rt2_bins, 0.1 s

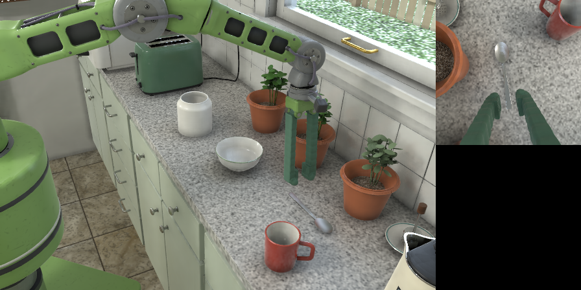R 415 -699 94, -10 -9 -99, -70 72 1, 30. Camera -518 -779 768, 80 26 -54, 32 -95 1

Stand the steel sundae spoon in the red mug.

0 128 128 128 128 128 128 200
